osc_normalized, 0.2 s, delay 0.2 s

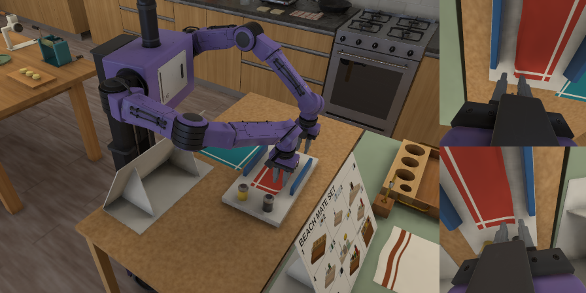R 585 -72 888, 1 0 -100, 99 -15 1, 25. L 617 143 889, 0 0 -100, -99 14 0, 25. Base. Camera 731 -967 1724, -31 73 -61, 92 40 0

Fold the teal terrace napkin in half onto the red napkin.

[0.000, -0.001, 0.044, 0.000, 0.000, 0.000, 0.47, -0.001, 0.000, 0.052, 0.000, 0.000, 0.000, 0.46, 0.000, 0.000, 0.000]
